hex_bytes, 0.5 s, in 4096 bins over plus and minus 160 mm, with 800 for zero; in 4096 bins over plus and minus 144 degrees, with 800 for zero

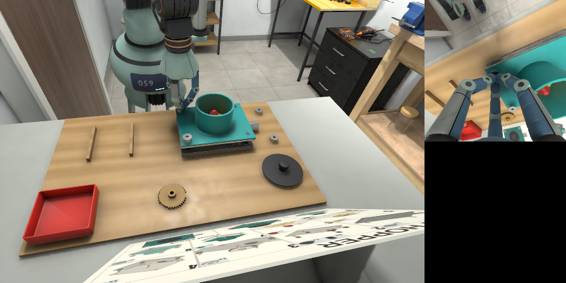R -64 385 528, 1 100 -1, 74 -1 -68, 0, tips 0 -7 147, 6 4 147, -7 4 147. Base. Camera 470, 3 71 71, 100 -5 0

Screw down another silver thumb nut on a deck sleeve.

7FF8017F97FE7FB472FFF800800800800800800800800800800800800
